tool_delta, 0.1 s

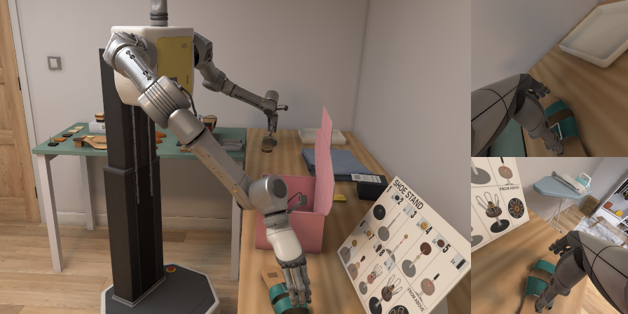R 164 614 839, 15 98 12, 22 8 -97, 104, tips 9 -10 133, 25 112 135, 7 113 135, -11 113 131. L 232 619 2256, -5 100 -6, -18 -7 -98, 104, tips 9 10 133, 25 -112 135, 6 -113 135, -11 -113 131. Base. Camera 693, 1 33 95, 100 -2 0

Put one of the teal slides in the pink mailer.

R499502502499500500500t500500500i500500500 L500500500t500500500m500500500 B500500500
